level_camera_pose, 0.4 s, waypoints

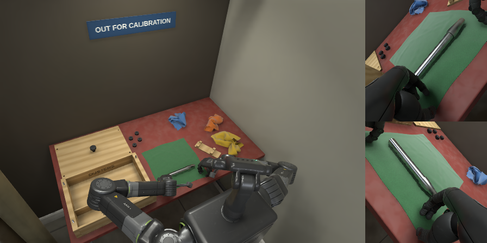R 226 1160 775, 0 100 0, -75 0 66, 22, tips 15 28 125, 24 65 126, 6 65 125, -10 40 66, -21 39 60. L 19 1160 664, 0 100 0, 17 0 -99, 11, tips 15 -28 124, 15 -66 125, 6 -44 74, -10 -40 66, -21 -39 60. Base. Camera 2026, 6 69 72, 100 -9 0
R557790444500600500425500566022t500500500i500500500m500500500r500500500l500500500 L505790416500600500517500401011t500500500i500500500m500500500r500500500l500500500 B500500500

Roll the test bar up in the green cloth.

R557791443500600500425500566022 L505791416500600500517500401011l500499500
